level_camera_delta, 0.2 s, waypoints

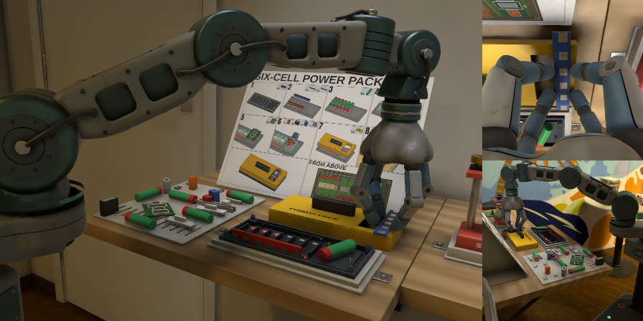R 253 250 659, 0 100 0, 22 0 -98, 36, tips 0 -28 157, 27 0 157, 0 27 157, -27 0 157. Base. Camera 1095, 0 24 97, 100 -2 0

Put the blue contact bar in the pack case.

R500500502500500498502t500499500i501500500m500501500r499500500
